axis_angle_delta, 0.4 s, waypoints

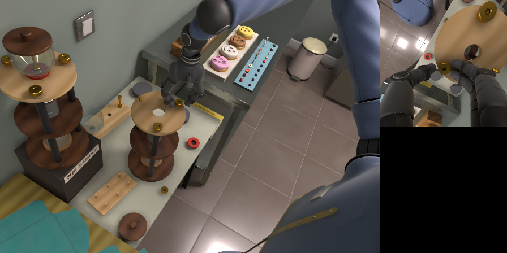R 672 -71 1095, 0 0 -100, 74 67 0, 33, tips 0 -29 177, 15 27 178, -15 27 178. Camera 298 517 1816, 29 -56 -77, -75 -64 18

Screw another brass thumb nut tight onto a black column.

position: 0.2 -0.1 0.0; rotation: 0.00 0.00 1.00 44.4; gripper: 3.3; thumb: 0.0 0.0 0.0; index: 0.0 0.0 0.0; middle: 0.0 0.1 0.0
